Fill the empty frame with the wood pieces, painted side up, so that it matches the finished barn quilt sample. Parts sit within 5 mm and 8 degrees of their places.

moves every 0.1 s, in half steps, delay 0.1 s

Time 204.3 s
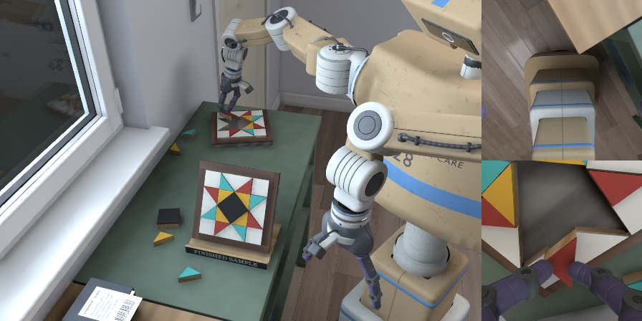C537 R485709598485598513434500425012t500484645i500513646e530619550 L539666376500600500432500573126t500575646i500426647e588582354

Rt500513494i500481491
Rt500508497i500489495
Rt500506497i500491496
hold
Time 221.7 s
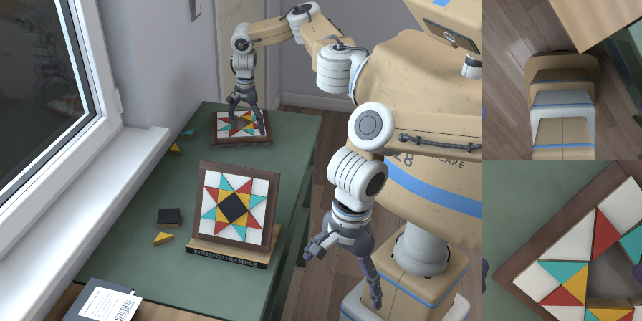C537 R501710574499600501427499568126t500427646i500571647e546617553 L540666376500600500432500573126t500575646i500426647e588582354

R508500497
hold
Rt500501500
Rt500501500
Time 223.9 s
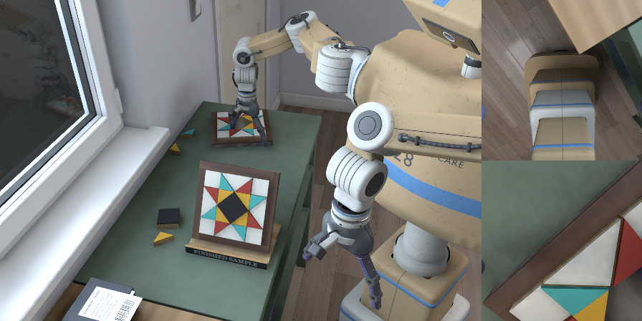C537 R501721572500600500427500568126t500426646i500574647e544623553 L539666376500600500432500573126t500575646i500426647e588582354

hold
R506494499
R506488499
R506478499
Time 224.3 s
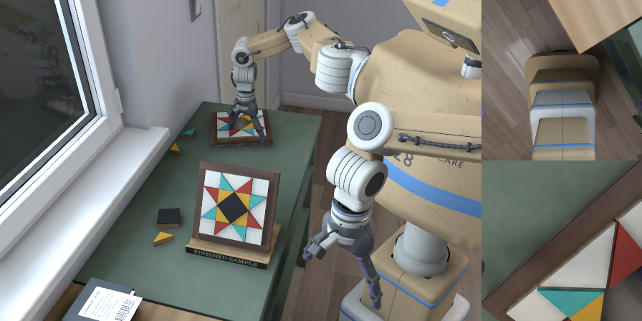C537 R501720572500600500427500568126t500426646i500574647e544622553 L539666376500600500432500573126t500575646i500426647e588582354

R504470499
R504472499
R502480498
R502488500
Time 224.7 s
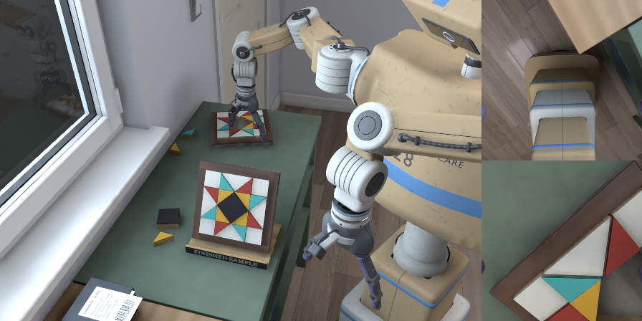C537 R501716572500600500427500568126t500426646i500574647e545620553 L539666376500600500432500573126t500575646i500426647e588582354

hold
hold
hold
R501476494500490500500t500512500i500488500
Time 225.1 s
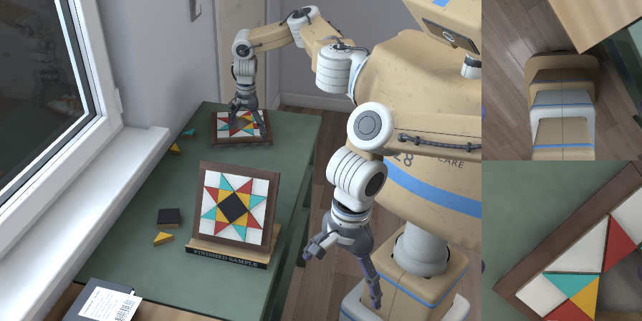C537 R501714572500600500427500568126t500426646i500574647e545619553 L539666376500600500432500573126t500575646i500426647e588582354

R496456485500476500500e498468500
R480464452500450500500t500511500i500490500e486458498
R463482421500426500500t500507499i500491499e469470495
R450498401500418500500t500506500i500490500
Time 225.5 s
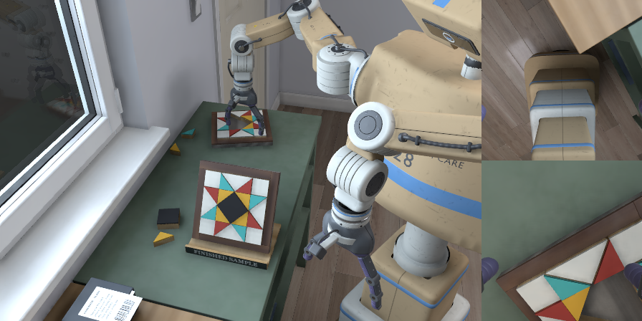C537 R498708565500600501411500546107t500438646i500562647e545613553 L540666376500600500432500573126t500575646i500426647e588582354

R440504390498418500500t500506500i500490500
R432502389498424500500t500506500i500489500
R429498394500432500500t500507500i500489500
R423494395500434500500t500507500i500489500
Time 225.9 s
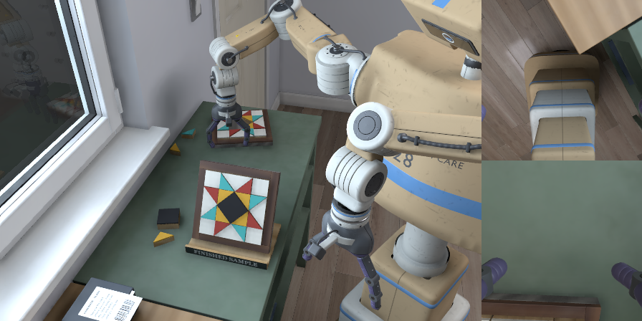C537 R484709542500600500401500488087t500446646i500549647e532611551 L539666376500600500432500573126t500575646i500426647e588582354

R420492401498440500500t500507500i500489500
R418488404498444500500t500507500i500489500
R418484406500444500500t500508500i500488500
R421484409500446502500t500508500i500488500
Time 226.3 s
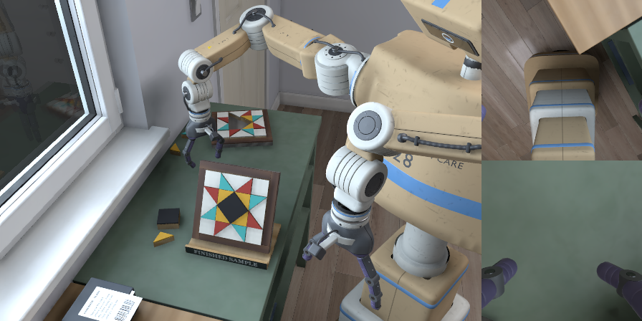C537 R465708520500600500416500445066t500455646i500537647e512614541 L539666376500600500432500573126t500575646i500426647e589582354

R424486413500448502500t500508500i500487500
R430486418500452502500t500512500i500488500
R437486421500454502500t500512500i500494500e434510417
R440486412500448500500t500512500i500496500e434498401
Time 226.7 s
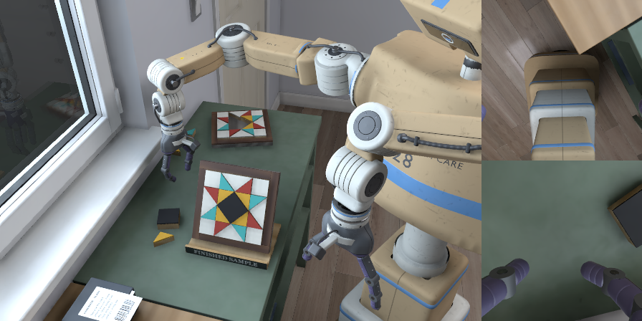C537 R449705502500600499443500418040t500466646i500523647e496619526 L539666376500600500432500573126t500575646i500426647e589582354

R444490401502440502500t500506500i500497499e440492390
R465498392503430504500t500504499i500491497e454486398
R490508384500422502500t500505500i500499500e471488407
R512518395500422502500t500505499i500494498e481498428
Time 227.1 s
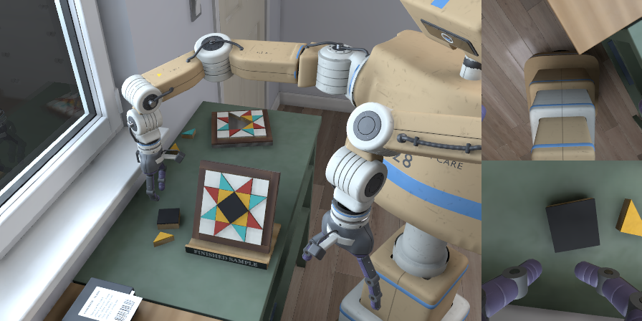C537 R439705479500600500488500401025t500475646i500517646e484617505 L539666376500600500432500573126t500575646i500426647e589582354

R527526413500428502500t500511497i500487495e486508448
R521524438498444500500t500501500i500503500
R508518458498462500500t500499501i500507502
R501508478500480500500
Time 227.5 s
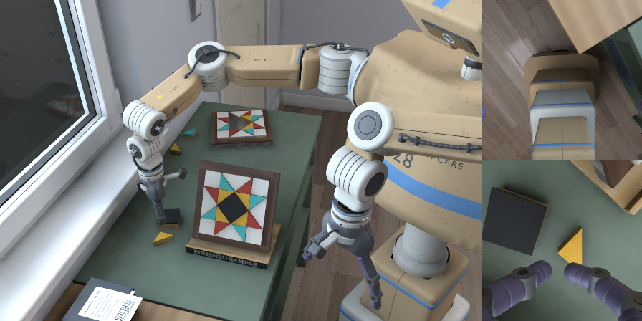C537 R442711462500600500536500407013t500482645i500512644e481618493 L539666376500600500432500573126t500575646i500426647e589582354

R503500491500494500500i500505502
R504496499
hold
hold
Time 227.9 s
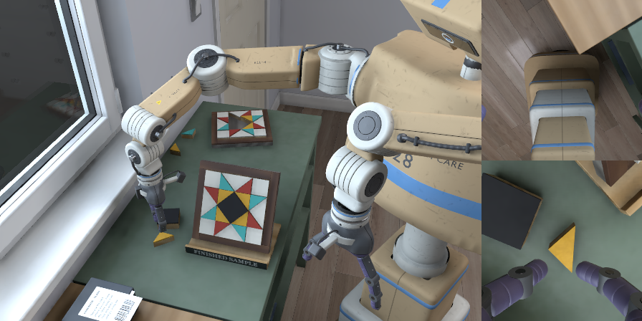C537 R441712460500600500541500409024t500480646i500520647e481618489 L539666376500600500432500573126t500575646i500426647e589582354

hold
R504510501
R504524501
R504530501
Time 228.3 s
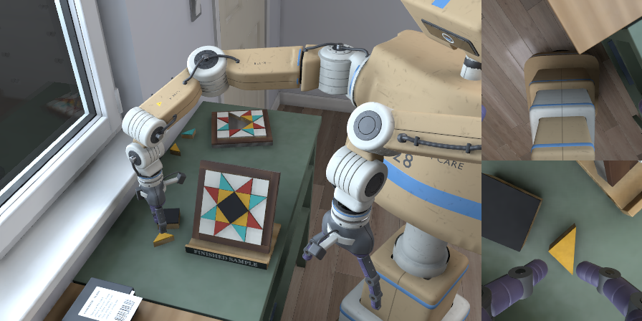C537 R441714460500600500541500409024t500480646i500520647e481619489 L539666376500600500432500573126t500575646i500426647e589582354

R504532501
R504524501
R502512502
R504502501
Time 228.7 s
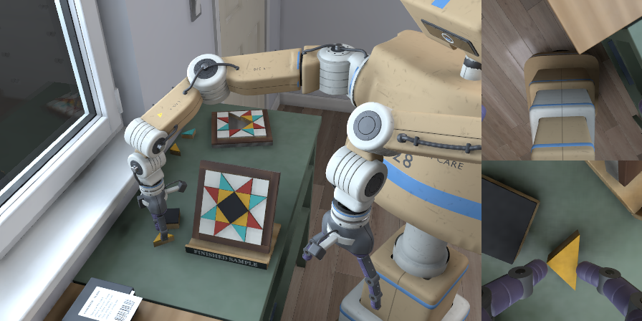C537 R441720461500600500541500409024t500480646i500520647e481623487 L539666376500600500432500573126t500575646i500426647e589582354

hold
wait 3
Rt500505500i500494500
hold
Rt500505500
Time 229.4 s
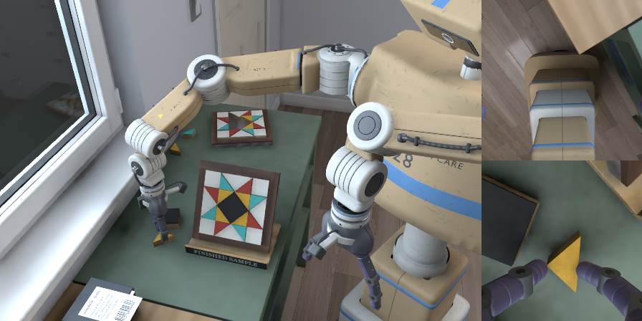C537 R441721461500600500541500409022t500480646i500519647e481623487 L539666376500600500432500573126t500575646i500426647e589582354

Rt500505500i500500499
Rt500505500
Rt500505500
Rt500502500
Rt500505498i500490497
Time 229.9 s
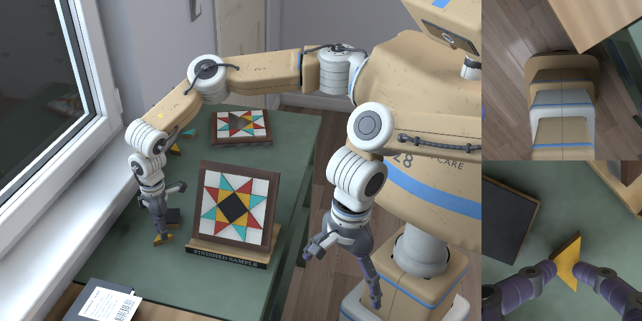C537 R441721461500600500541500409012t500488646i500517646e481623487 L539666376500600500432500573126t500575646i500426647e588582354

Rt500511495i500481493
Rt500516491i500474488
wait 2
R504496499t500516492
R504494499
R504482501500498500500
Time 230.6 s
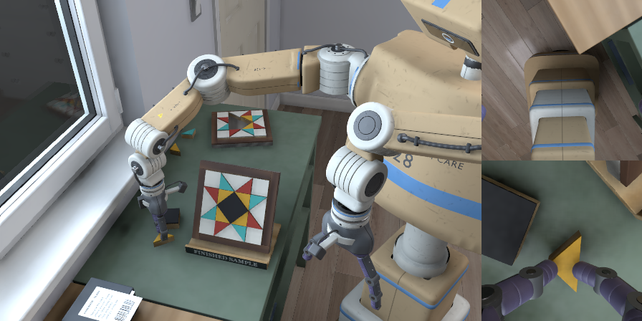C537 R441721461500600500541500409012t500488646i500517646e481623487 L539666376500600500432500573126t500575646i500426647e588582354

R505462503500494500500
R505450519500482500500
R507448547500460500500
R512460579500446500500
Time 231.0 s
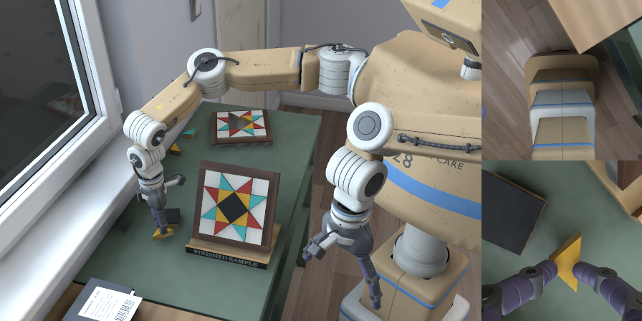C537 R441714462500600500547500412012t500488646i500517646e481620491 L539666376500600500432500573126t500575646i500426647e589582354

R521480606500442500500
R531494619500444500500
R541498619500446500500
R548496614502448500500
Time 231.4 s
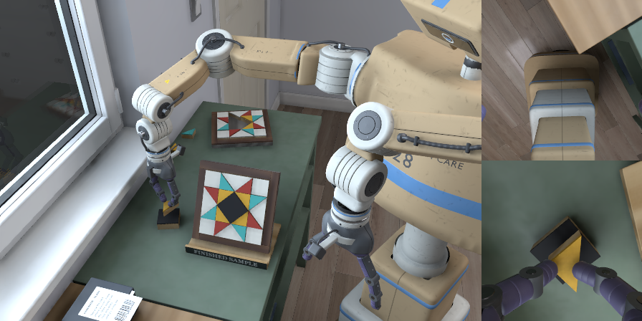C537 R445710483500600499578500438012t500488646i500517646e486616510 L539666376500600500432500573126t500575646i500426647e589582354

R556496611502452500500
R561496608500454500500
R563496607500456500500
R564494611500456500500
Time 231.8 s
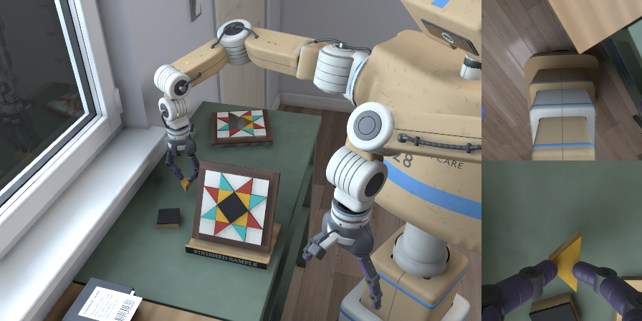C537 R456710508499600499596500470012t500488646i500517646e500618530 L539666376500600500432500573126t500575646i500426647e589582354

R561494608502456500500e567492552 Le497500507
R559492608502456500500e559468541 Le497500507
R556490611502456500500e556466532
R552490613502456500500
